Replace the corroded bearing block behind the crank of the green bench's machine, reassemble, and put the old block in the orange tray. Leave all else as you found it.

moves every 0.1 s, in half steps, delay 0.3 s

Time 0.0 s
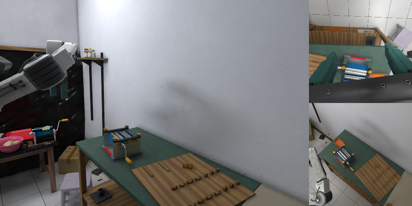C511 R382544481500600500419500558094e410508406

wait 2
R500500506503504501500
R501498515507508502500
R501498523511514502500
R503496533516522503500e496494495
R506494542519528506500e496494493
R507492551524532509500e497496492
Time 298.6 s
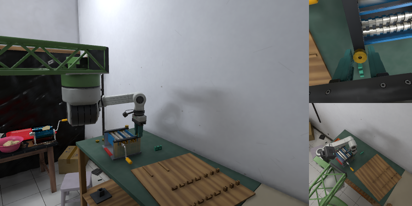C511 R479610526499600500430500572031e398561519

R500500500500394500500e496484501
R499500498500394500500e496482501
R499500498500394500500
R500500500500400500500
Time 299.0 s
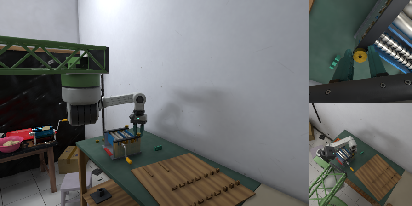C511 R479610526500600500400500501031e398561519

R500500500500436500500e502508499
hold
hold
R500498500500500500469
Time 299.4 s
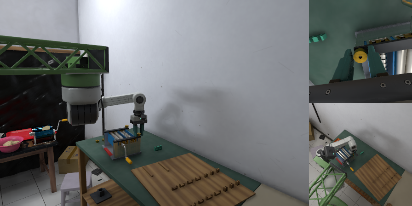C511 R479610526500600500420500440031e398562519

hold
hold
hold
hold
hold
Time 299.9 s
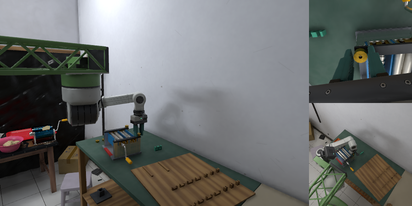C511 R479610526500600500421500439024e398562519

R500500500500508500500
R500500500500544500500
R500500500500582500500e496488501
R500500500500602500500
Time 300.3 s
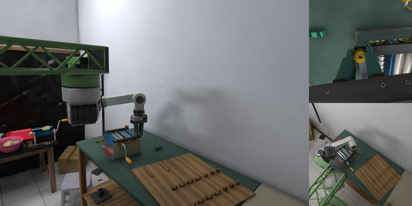C511 R479610526500600500420500440023e398562519

R500500500500606500500
R500500500500606500500e496488501
R500500500500606500500e498496501
R500500500500608500500
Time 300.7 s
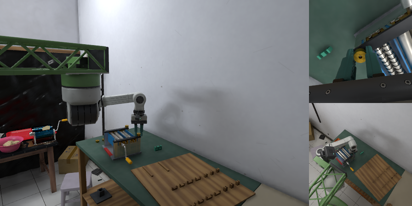C511 R479610526500600500400500504023e398560519

R500498500500608500500
R498498501500606500500
R498498501500606500500
R498498501500606500500
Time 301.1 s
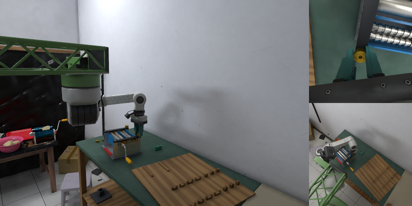C511 R479610526499600500432500574023e398559519

R498498501500606500500
R498498501500606500500e499510498
R498498501500608500500
R498498501500608500500
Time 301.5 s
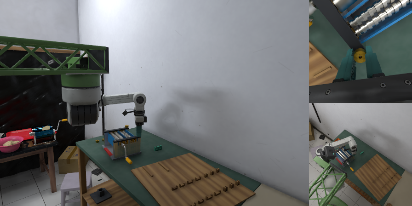C511 R479610526499600500504500600023e398558519

R498498501500606500500
R498498501500606500500
R499498503500606500500
R499498503500606500500
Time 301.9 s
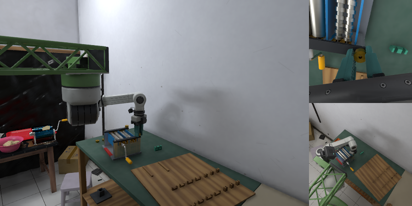C511 R479610526500600501574500568023e398559519

R499498503500606500500
R499498503500606500500e497504499
R499498503500606500500
R501498502500606500500
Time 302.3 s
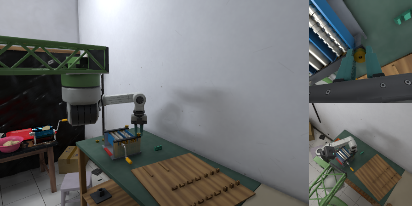C511 R479610526500600501600500496023e397558519

R501498502500600500500e502508499
R501498502500564500500
hold
hold
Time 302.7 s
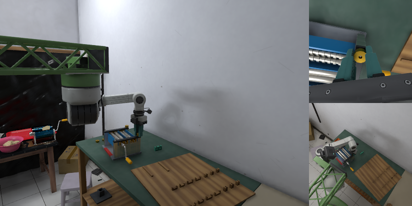C511 R479610526500600500569500428023e397559519

hold
R501498502500500500510
R501498502500500500508
hold
hold
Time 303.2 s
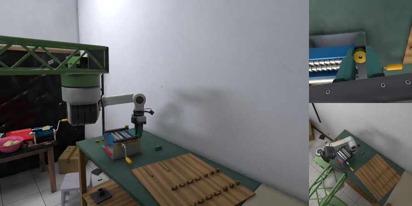C511 R479610526500600500561500421023e397560519

R500500500500474500500
R500500500500432500500
R499500498500402500500e502510499
R499498498500392500500
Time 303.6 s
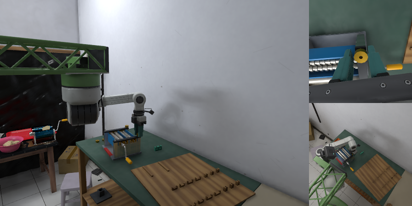C511 R479610526500600500566500425031e398560519

R500498500500392500500
R500498500500390500500e496486501
R500500500500390500500e497474503
R500498500500390500500
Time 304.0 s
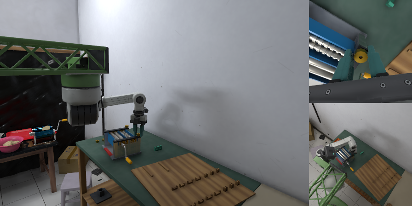C511 R479609526500600501600500490031e398563518

R500500500500392500500
R500500500500392500500e499514498
R499500498500390500500
R499500498500390500500e496486501
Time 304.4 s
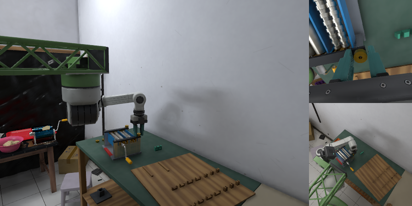C511 R479610526500600501576500565031e398562519

R500500500500390500500e497476503
R500498500500390500500
R500500500500392500500e502510499
R500500500500392500500
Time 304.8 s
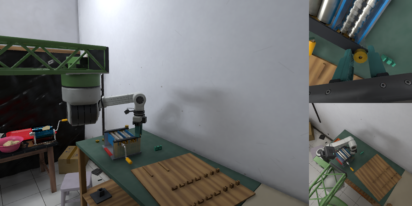C511 R479610526500600501505499600031e398560519

R500498500500390500500e499512498
R502498499499390498500e498488501
R499500498500392500500e494478502
R497500499498392501500
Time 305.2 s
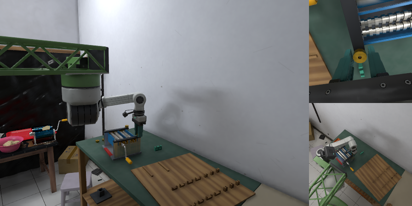C511 R479610526500600500431500573031e398563519

R500500500500390500500e502508499
R500500500500390500500
R500498500500390500500
R500498500500390500500e500498500
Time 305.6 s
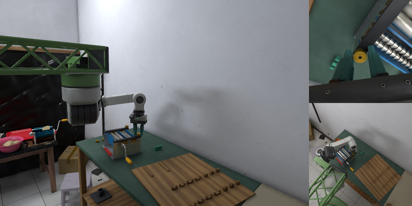C511 R479610526500600500400500501031e398561519

R502500499500392500500e497476503
R500500500500392500500
R500500500500414500500e496500499
R500498500500456500500
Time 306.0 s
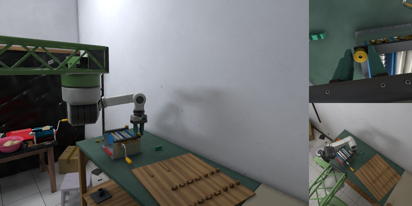C511 R479610526500600500430500429031e398561519

hold
hold
R499500498500502500469
hold
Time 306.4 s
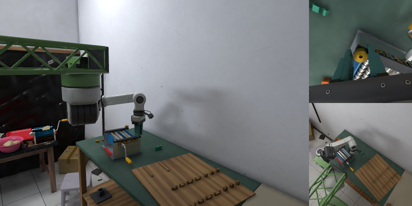C511 R479609526500600500463500407031e398561519

R500500500
hold
hold
hold
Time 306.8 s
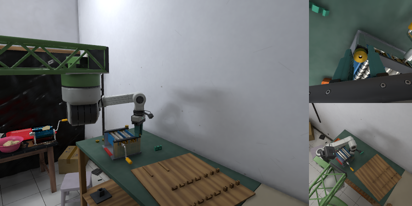C511 R479610526500600500462500407025e398561519

R500500500500524500500
R500500500500566500500
R500500500500598500500e496488501
R500500500499608498500
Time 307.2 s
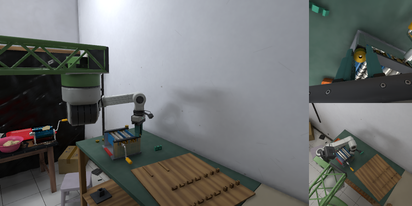C511 R479610526500600500456500410025e398561519

R500500500500608500500
R500500500500608500500
R500500500500610500500
R500500500500610500500
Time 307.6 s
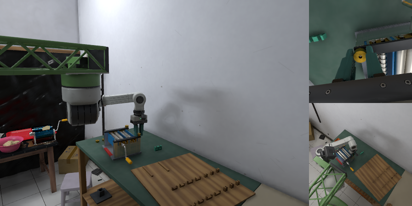C511 R479610526500600500407500464025e398559519

R500498500500610500500e497510499
R500498500500610500500
R500498500500610500500e498494501
R500498500500610500500e496500499
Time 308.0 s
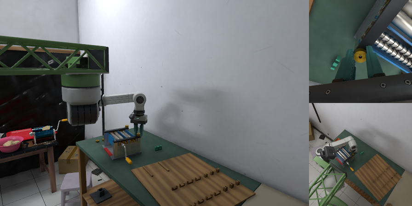C511 R479610526499600500410500543025e398559519

R498498501500608500500
R498498501500608500500
R498498501500610500500
R498498501500610500500
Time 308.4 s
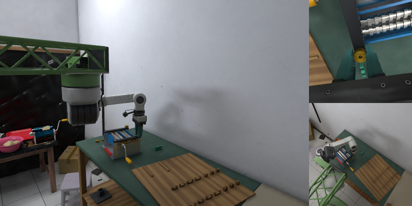C511 R479610526499600500468500595025e398560519

R498498501500608500500
R498498501500608500500
R498498501500610500500e497506499
R498498501500610500500
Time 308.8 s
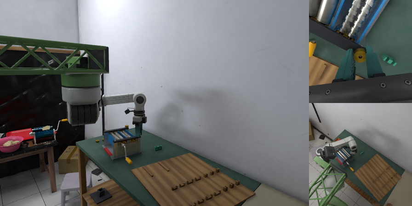C511 R479610526500600500546500589025e398559519

R499498503500610500500
R499498503500610500500
R499498503500608500500
R499498503500608500500
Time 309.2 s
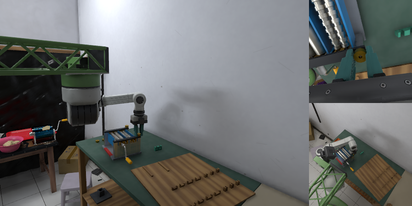C511 R479610526500600500596500528025e398559519

R499498503500610500500
R501498502500610500500e497508499
R501498502500584500510
R501498502500542500506
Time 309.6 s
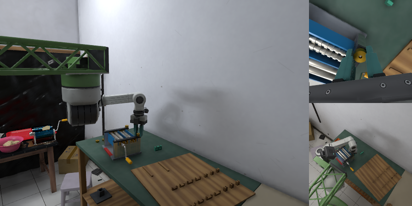C511 R479610526500600500586500450025e397558519

hold
hold
hold
hold
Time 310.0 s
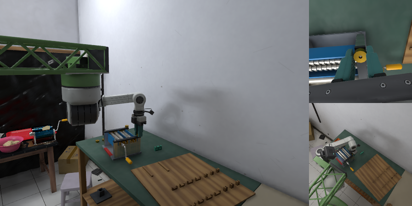C511 R479610526500600500561500421031e398559519

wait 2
R499500498500456500500
R500500500500410500500
R500500500500392500500
R500498500500392500500e502508499
R499498498500390500500
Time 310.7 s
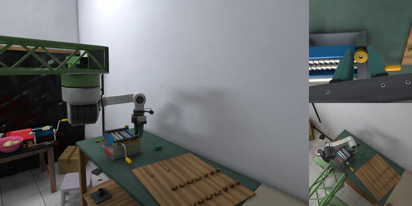C511 R479610526500600500577500436031e398561519

R500500500500390500500e501486502
R500500500500390500500e499480503
R500498500500390500500
R500500500500392500500e502510499
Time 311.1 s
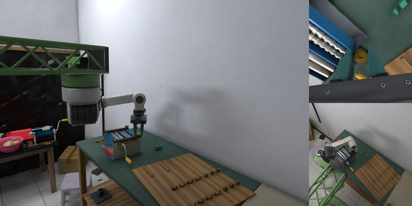C511 R479610526500600500599500511031e398562519

R500500500500392500500
R500498500500390500500e500500500
R499498498500390500500e499480503
R499500498500392500500e499480503
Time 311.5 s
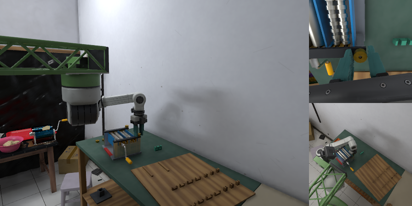C511 R479610526500600500561500579031e398562519

R500500500500392500500
R500500500498390501500
R500500500498390501500e504514499
R500498500500390500500
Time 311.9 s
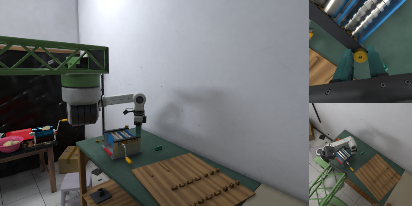C511 R479610526500600501486499599031e398560519

R500498500500392500500e496486501
R499500498500392500500e494480502
R500498500500390500500
R500500500500390500500e499512498
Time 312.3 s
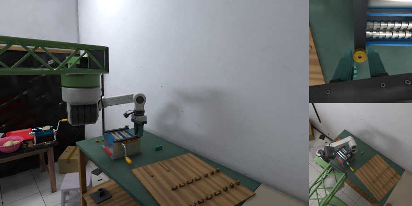C511 R479610526500600500418500558031e398562519

R500500500500390500500
R500498500500390500500e499512498
R502500499500392500500e496490501
R499500498500392500500e499478503
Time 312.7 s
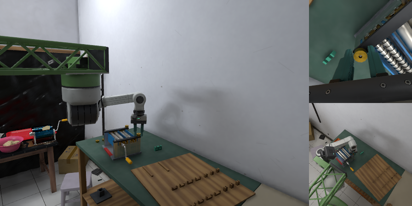C511 R479610526500600500402500481031e398562519

R499498498500398500500
R500498500500434500500
hold
hold
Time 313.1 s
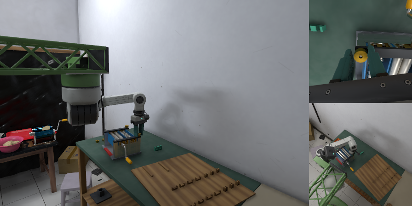C511 R479609526500600500445500417031e398561519

R500500500500500500469
hold
hold
hold
hold
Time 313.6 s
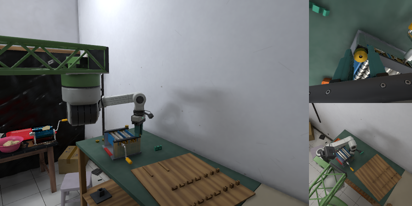C511 R479610526500600500463500407031e398562519

hold
R500500500500508500500
R500500500500546500500e496488501
R500500500500586500500
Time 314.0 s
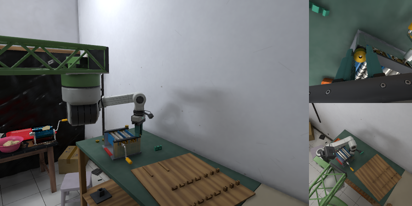C511 R479610526500600500462500407025e398562519

R500500500500604500500
R500498500500608500500e496486501
R500498500500610500500e500500500
R500498500500610500500
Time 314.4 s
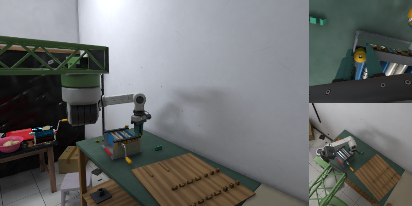C511 R479610526500600500428500431025e398560519

R500498500500608500500e498494501
R500498500500608500500
R500498500500610500500e500502500
R500498500500610500500
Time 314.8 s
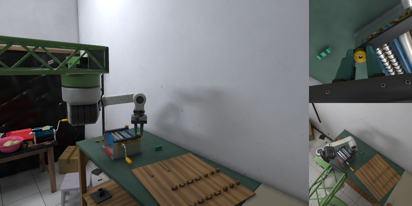C511 R479610526500600500400500504025e398559519

R500498500500610500500
R498498501500610500500
R498498501500610500500
R498498501500608500500
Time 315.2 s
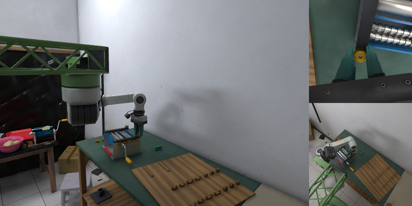C511 R479610526499600500434500575025e398559519

R500498500500608500500e497508499
R500498500500610500500
R500498500500610500500
R498498501500610500500
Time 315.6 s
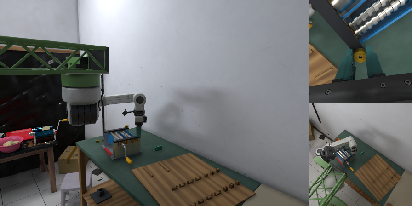C511 R479610526500600500508500600025e398559519

R498498501500610500500
R500498500500610500500
R502498499500608500500
R499498498500610500500e502506499
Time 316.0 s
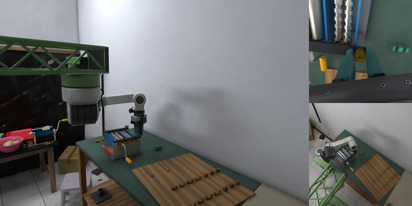C511 R479610526500600500577500563024e397559519

R499498498500612500500
R499498498500606500500
R500498500500570500500
hold
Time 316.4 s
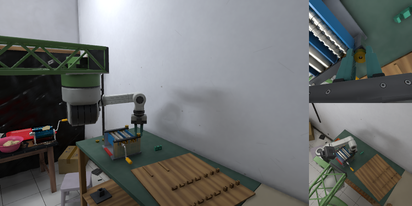C511 R479610526500600500600500490024e398559519

hold
hold
R499498498500546500500
R499498498500584500500
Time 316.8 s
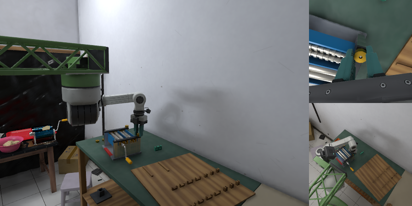C511 R479610526500600500588500452025e398559519

R498500501500564500500e497504499
hold
hold
hold
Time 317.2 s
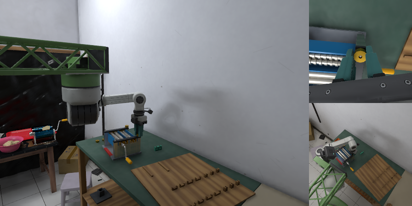C511 R479610526500600500565500424024e397559519

R500500500500504500510
R500500500500502500509
R500500500500502500500
hold
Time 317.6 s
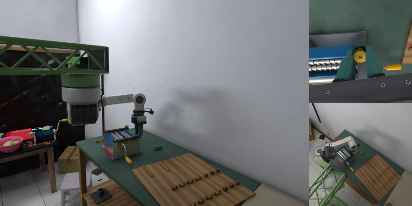C511 R479610526500600500562500421024e397559519

hold
hold
R498486501
R496466501500496500500e498492501
R479458513500472500505e488496496
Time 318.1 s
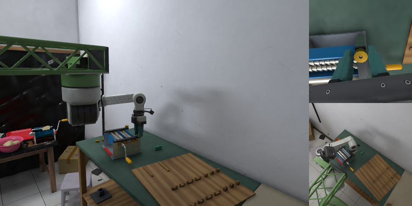C511 R479610526500600500561500421033e397559519

R452470531500436500500
R430484548500408500500
R421496553500394500500
R418500556500390500500e443506469
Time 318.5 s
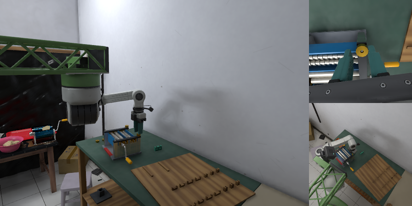C511 R476603528500600500572500431033e394559518

R417502554500390500500e447500470
R417502554501390502500e452492472
R417504554501390502500e455486473
R418506556500390500500e459484474
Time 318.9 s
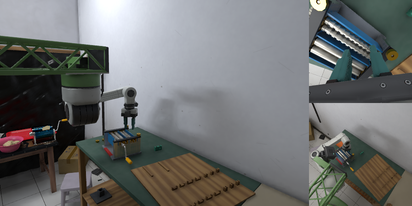C511 R459602539501600500600499501038e381560511

R418510556500388500500e466494476
R418512556500388500500e474502479
R417514554500390500500
R421524553500394500500
